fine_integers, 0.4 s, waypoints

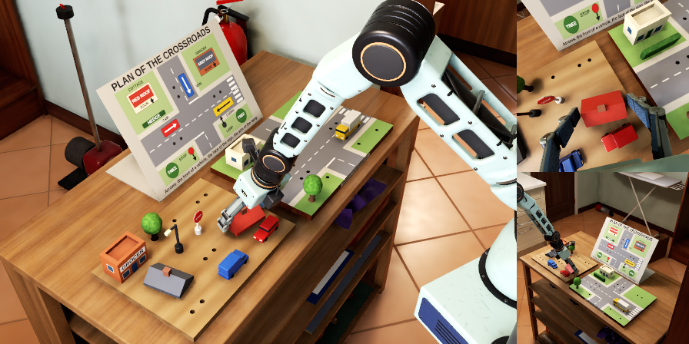R 535 269 47, 42 9 -90, 22 -98 0, 102. Camera -303 675 985, 66 -35 -66, -48 -88 -2
53507,26913,4694,-30007,-3285,-6815,10210

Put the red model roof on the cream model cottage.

53233,26833,4094,-30006,-3382,-6786,10208
